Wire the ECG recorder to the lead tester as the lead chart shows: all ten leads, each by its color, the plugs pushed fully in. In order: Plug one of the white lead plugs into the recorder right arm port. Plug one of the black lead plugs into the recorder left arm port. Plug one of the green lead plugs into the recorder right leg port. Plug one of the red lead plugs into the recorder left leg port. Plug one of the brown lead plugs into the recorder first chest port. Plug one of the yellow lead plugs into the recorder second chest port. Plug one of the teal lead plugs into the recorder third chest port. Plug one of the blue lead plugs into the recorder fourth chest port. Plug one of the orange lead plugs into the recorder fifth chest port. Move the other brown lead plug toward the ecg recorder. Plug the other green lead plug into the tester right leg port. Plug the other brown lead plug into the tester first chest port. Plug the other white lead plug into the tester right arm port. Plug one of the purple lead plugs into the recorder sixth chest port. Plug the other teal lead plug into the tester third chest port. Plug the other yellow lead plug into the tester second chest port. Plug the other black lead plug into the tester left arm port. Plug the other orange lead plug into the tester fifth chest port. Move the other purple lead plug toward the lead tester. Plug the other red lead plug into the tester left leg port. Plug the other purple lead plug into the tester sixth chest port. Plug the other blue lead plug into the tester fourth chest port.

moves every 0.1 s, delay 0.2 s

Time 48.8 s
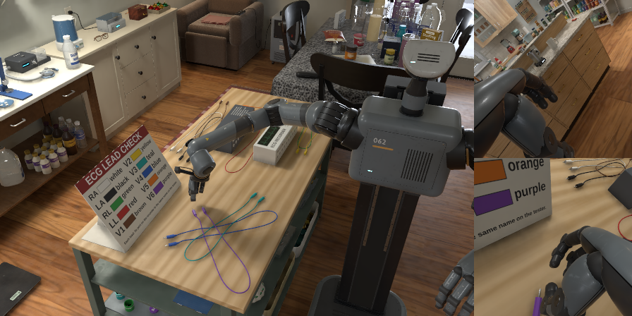C534 R459765573483595475494524597011t517527608i526565609m506544575r487540567e539689604 L608670382484598488579520558066t517496624i527414625m506413624r484413621e713663434

R535498551e559519512 Lt500497500i500505500m500505500r500505500
R535500552e559521505 Lt500496500i500505500m500505500r500505500
R535501552e556521498 Li500505500m500505500r500505500
R535502551e552521492 Lt500496500i500505500m500505500r500505500
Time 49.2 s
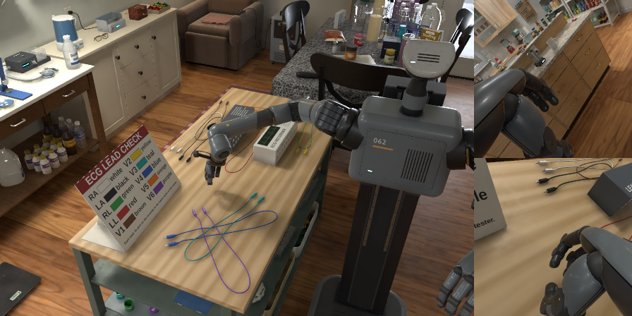C534 R474763595483595475494525597011t517527608i526565609m506544575r487540567e562690613 L608670382484598488579520558056t517492624i527420625m506419625r484419621e713663434

R535504550501501499500e546519489 Lt500496500i500505500m500505500r500505500
R534507550e539518485 Lt500496500i500505500m500505500r500505500
R532510546e532512487 Lt500495500i500505500m500505500r500505500
R525515536500500500500e521505492 Lt500495500i500505500m500505500r500505500
